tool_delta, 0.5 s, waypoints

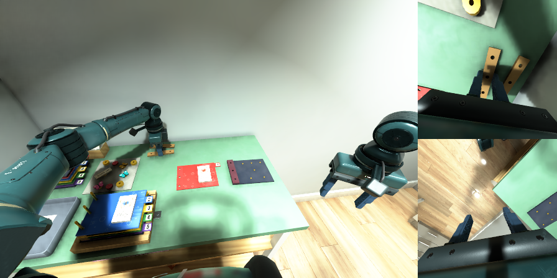R 345 370 233, 0 100 1, -90 0 44, 68. L -224 491 543, 0 100 -1, -19 1 98, 21. Base. Camera 1308, 0 61 79, 100 0 0

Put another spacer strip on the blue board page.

R500500500 L513473431500500475488 B500500500
